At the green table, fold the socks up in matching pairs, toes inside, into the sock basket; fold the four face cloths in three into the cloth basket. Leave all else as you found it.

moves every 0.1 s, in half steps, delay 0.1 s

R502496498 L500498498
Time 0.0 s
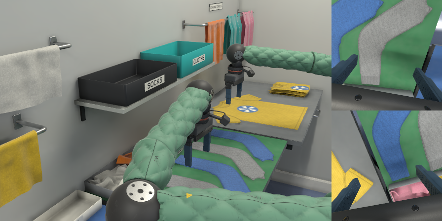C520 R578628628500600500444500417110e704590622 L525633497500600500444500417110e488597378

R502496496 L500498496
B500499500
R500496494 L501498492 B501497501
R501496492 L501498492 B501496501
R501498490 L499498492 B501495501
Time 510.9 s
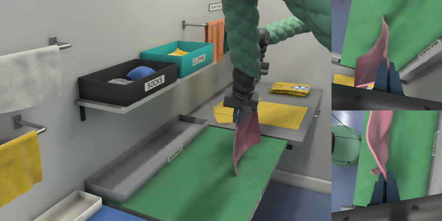C520 R583604576484594470402488516002e690539670 L562615532499591542403489522003e543470427

R536504479487520489500 L528484472476516496500e457548463
R538504477487520487500 L532484469475518492500e434574451
R538504475487520487500 L529484467477518490500e434578457
R538506475489520487500 L530484469477516490500e442572473
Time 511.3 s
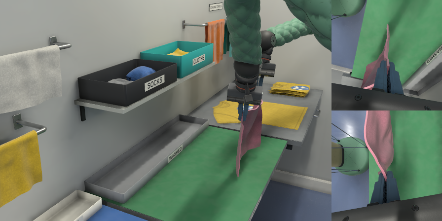C520 R591605572486592465405497531002e695541670 L567611527505596526406496534003e540474421

R540506477489518487500 L532484471477516492500e449568484
R540504479487518487500 L532484471477516492500e455560494
R539504481487518487500 L530484471477516492500e468542505
R525500486493512493500 L518488480485510493500
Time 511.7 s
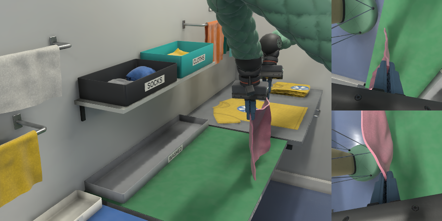C520 R598607568489590458410509544002e701544671 L573608521513599509411508545003e531486416

R509498491
hold
hold
hold
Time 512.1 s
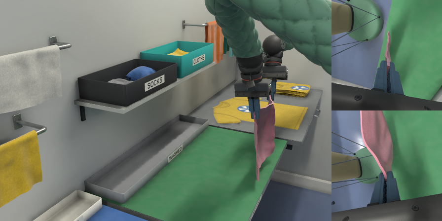C520 R601607566489589456413513548002e702545671 L575607519516599502413514548003e529488416

hold
hold
hold
hold
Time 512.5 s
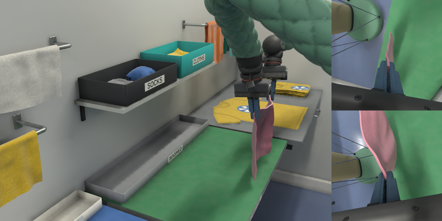C520 R601607566489589456413513548002e703545671 L575607519516599502413514548003e529488416

hold
hold
hold
hold
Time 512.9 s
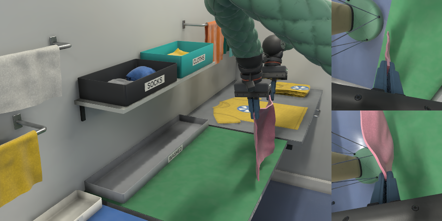C520 R601607566489589456413513548002e702545671 L575607519516599502413514548003e529488416

hold
hold
hold
hold
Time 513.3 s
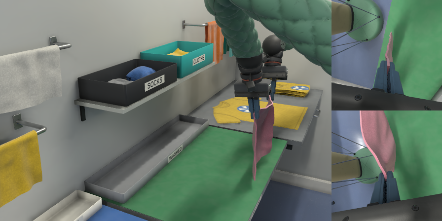C520 R601607566489589456413513548002e702545671 L575607519516599502413514548003e529488416

hold
hold
hold
hold
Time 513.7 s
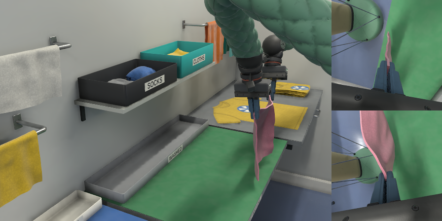C520 R601607566489589456413513548002e702545671 L575607519516599502413514548003e529488416

hold
hold
hold
hold
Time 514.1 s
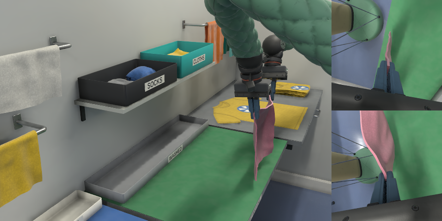C520 R601607566489589456413513548002e702545671 L575607519516599502413514548003e529488416

hold
hold
hold
hold
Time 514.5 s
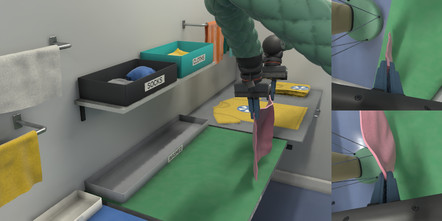C520 R601607566489589456413513548002e702545671 L575607519516599502413514548003e529488416

hold
hold
hold
hold
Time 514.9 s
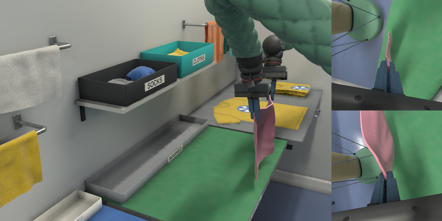C520 R601607566489589456413513548002e702545671 L575607519516599502413514548003e529488416

hold
hold
hold
hold
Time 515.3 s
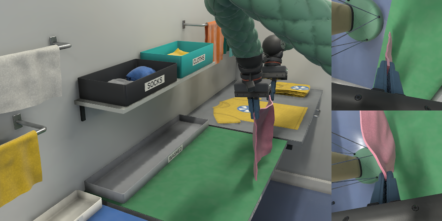C520 R601607566489589456413513548002e702545671 L575607519516599502413514548003e529488416

R500508500 L500508496
R500518500 L500518496
R500524502 L498524496e481526516
R500522502 L498524496e477536510
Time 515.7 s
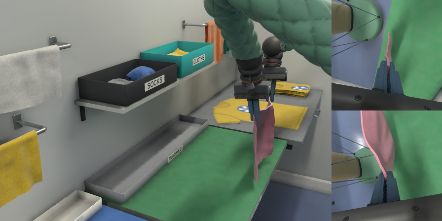C520 R601609566490589456413513548002e702546671 L575609519516599502413514548003e528489417

R498524504 L496524496e468550503
R494526504 L492526497e472548506
R483532509500500498500 L480532504
R473536514 L473538512498500498500
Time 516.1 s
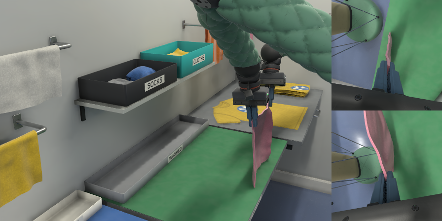C520 R600615568490589456413513548002e702548671 L574615519516599502413514548003e524496417

R465540517498502496500 L465540519e468552523
R461542519 L461542519498500498500e459576511
R461542519500500496500 L459544519500500496500e463578509
R461542517500500498500 L461544517500500496500
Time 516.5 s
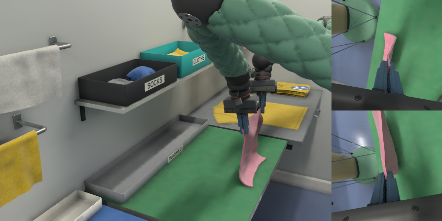C520 R594624572491589455414516548002e696551672 L567624523518598500413516547003e518506420

R461540517498500498500 L461540519500500498500
R463542519498500498500e456512498 L463540519500500498500
R464542521 L463542519498500498500
R461542519500500496500 L461542519498500496500
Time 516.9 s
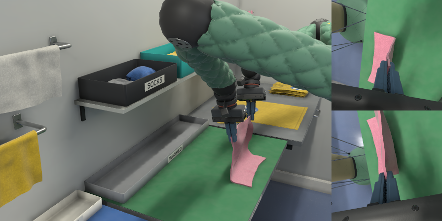C520 R585633576493588454414518547002e689554672 L558633527520598499414518547003e514516423

R461542519 L461544519e475572514
R459540519498502496500 L459542519500500498500e475580508
R461542519 L459542517500500498500
R463540519500500498500 L461540519500500496500
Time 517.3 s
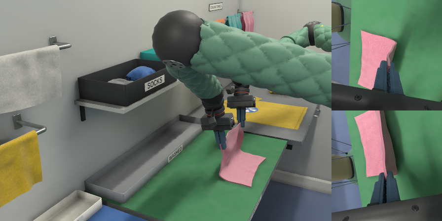C520 R577643581496588453414521547002e681557671 L550643532522597497414521547003e509528426

R465540519500500498500 L465540519
R463538519498500496500 L465540519498500498500
R465536517498500496500e451520492 L465536517498500498500e490540529
R467532515500500496500 L467532515498500496500e492534529
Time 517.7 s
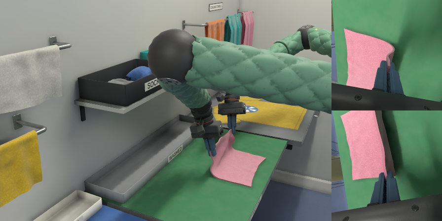C520 R569652586498587451415524547002e674561670 L542652536525597496415524547003e507536430

R471528512500502496500 L471528512500500496500e494534527
R471526512498500496500 L471528514500500496500
R471524514498500496500 L471526514498500496500
R471526514 L471528514498500496500
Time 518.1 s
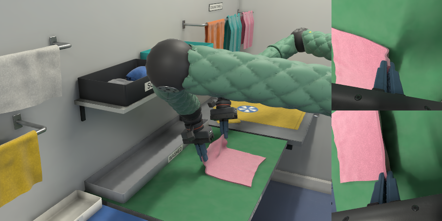C520 R562659589500587450416527547002e667564669 L535659540528596495416527546003e506542434

R471528516500500496500 L471528514498500496500
R473526514498500496500 L473526512498500496500
R482516505 L483516507e498524524
hold
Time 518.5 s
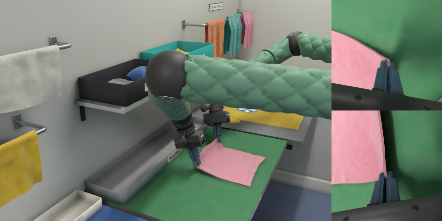C520 R556665593503586449416530546002e661568668 L529665543531595493416530546003e505548437

hold
hold
hold
hold
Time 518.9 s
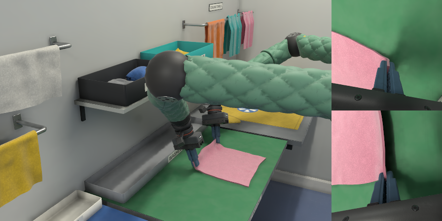C520 R555666593503586449416530546002e661569667 L528666544530595493416530546003e505548438

hold
R500498498 L500498498
R500498498 L500498498
hold
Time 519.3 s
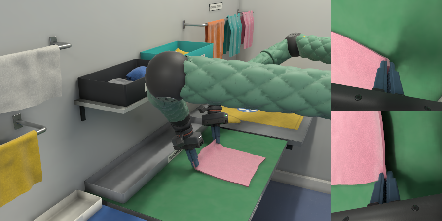C520 R555666593503586449416530546002e661569667 L528666544531595493416530546003e505548438

hold
R506486496509500509500 L504486496507500511500
R509474491520500520500e510472503 L509474491514500523500
R519466486522498526500e520464504 L517466487516500529500e504468478
R525468482520498526500e525472506 L523470482517500531500e502490470
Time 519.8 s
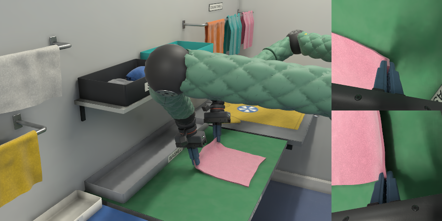C520 R556663592494590456414518548002e663566668 L529663543520598499414518547003e506544436

R529476482516500529500e531482508 L526478480517500531500e502496474
R528482478516500529500 L528482480516500529500e500502474
R534488475516500529500 L532488477514500529500e498516474
R538490473516500529500 L534492475516500529500e498518478
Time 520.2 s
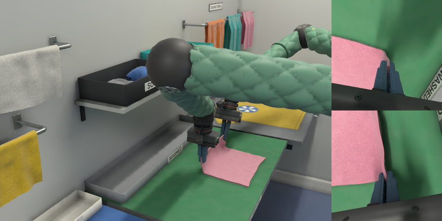C520 R562659588476592468413494548002e671559670 L534659539499599511412494548003e506540429

R542498470515500531500e545534508 L538498473517500531500e497514486
R540500471515498531500e551560508 L538500473517500531500e498516498
R536508475514500527500e547570506 L536508477514500527500e496526504
R528510480514500525500e540574503 L529510482512500523500e494530504
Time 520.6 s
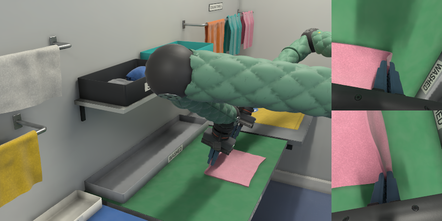C520 R570659583457588477416471546002e682565672 L542659534478595522416470546003e506542425

R522512480512500523500e542586499 L521512484512500521500e495534506
R517510485510500521500e544590494 L515512487512500519500e495534508
R515510489509500517500e541586491 L513512489510500519500
R515512491509500517500e541580489 L513512489509500517500
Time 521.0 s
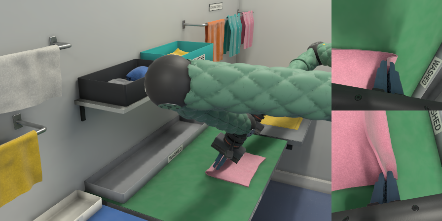C520 R574661580444582484422455543002e692581672 L546662532465589529422455543003e505548425

R511514491510500519500e539578487 L511514491509500517500e494552502
R509516493512500521500e539578483 L507516493512500519500e496570494
R507516493512500519500e537572481 L507518493512500521500e497576492
R506510496507500513500e523548484 L505510494e498552496
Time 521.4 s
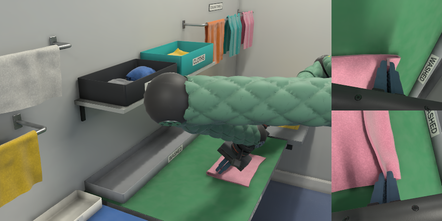C520 R577665579434575490428442539002e701597669 L548665530454581535428442539003e504558425

Re507520493 L502502496504500506500
hold
R500498498
hold
L502498500
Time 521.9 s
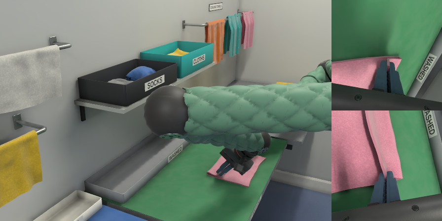C520 R577666578431572491431438538002e705603667 L548666530450578538431438538003e504565424

hold
R502498496
hold
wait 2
R502496498502500502519 L500498498500500502519
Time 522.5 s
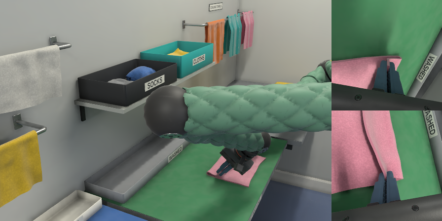C520 R577666578431572491431438538002e705603667 L548666530450578538431438538003e504565424

hold
R502498498500500500500 L502498498500500500500
hold
hold
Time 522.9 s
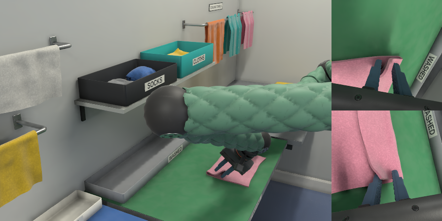C520 R577666578431572492431438537021e705603667 L548666530450578537431438538022e504565425

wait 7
L502496496
hold
hold
hold
R512486499e510504497 L509484493
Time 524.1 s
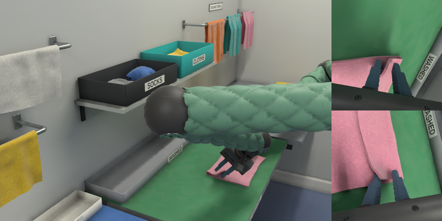C520 R577666578431572492431438537021e705603667 L549666530450578537431438538022e504565424

R522474500e528506496 L517472487
R530466500e536504495 L523466482
R528468500e534504495 L521468482
R516480501 L513480489
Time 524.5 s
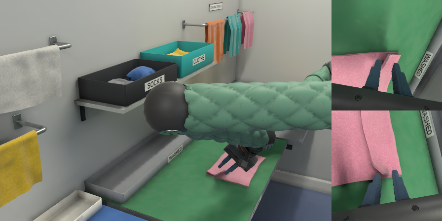C520 R582661579431572492431438538021e711604666 L552661527450578538431438538022e504563424

hold
hold
R500498498
R504496496500502498516 L504496496498500500516
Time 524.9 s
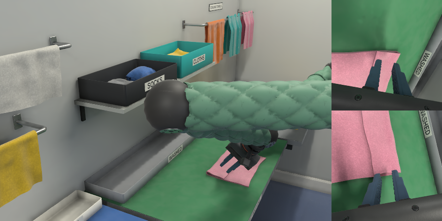C520 R583660579431572491431438537021e714604666 L553660527450578537431438538022e504562423

R511492487503506488500e480518500 L513492491493498493500
R516486481504508478500e459530493 L523488488487496485500
R520486474504510470500e446528498 L527486486482496481500
R522486474503510468500 L529486486482496481500
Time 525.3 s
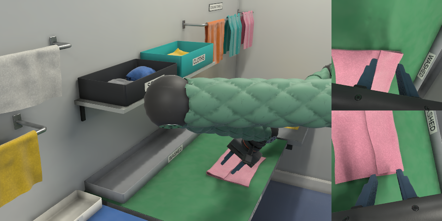C520 R585658577439579495426445540037e710607666 L556658525455584531426446540038e504559424

R522486474503510468500 L529488484482496479500
R524488474503512468500 L529490484482496479500
R524496474503512468500 L527498484484496477500
R522504476503512468500e434538483 L529506484486496475500e500492500
